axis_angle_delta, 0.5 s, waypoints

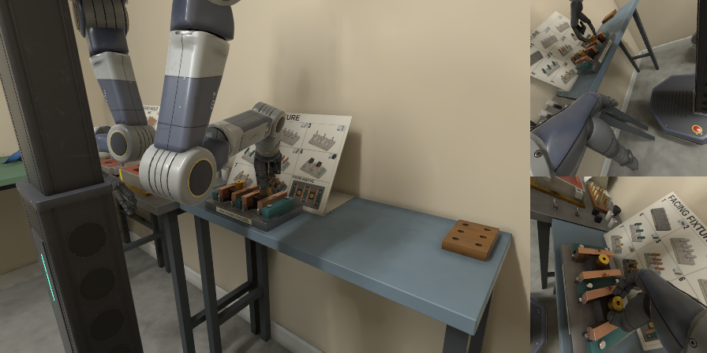R 351 -32 903, 0 -1 -100, 69 73 -1, 31, tips 15 24 125, 24 69 125, 6 70 125, -10 40 59, -21 40 54. L 52 322 837, 0 0 -100, -70 71 0, 96, tips 15 12 123, 21 -106 124, 4 -106 125, -13 -107 122, -28 -104 102. Base. Camera -251 -640 1203, 68 67 -30, 69 -72 -4

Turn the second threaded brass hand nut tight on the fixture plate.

right position: 0.0 -0.1 -0.1; rotation: 0.00 0.00 1.00 55.6; gripper: 3.0; thumb: 0.0 0.1 0.0; index: 0.0 0.0 0.0; middle: 0.0 -0.1 0.0; ring: 0.0 0.0 0.6; little: 0.0 0.0 0.6
left position: 0.0 -0.1 0.0; rotation: 0.97 0.26 -0.01 0.1
base: 0.0 0.0 0.0
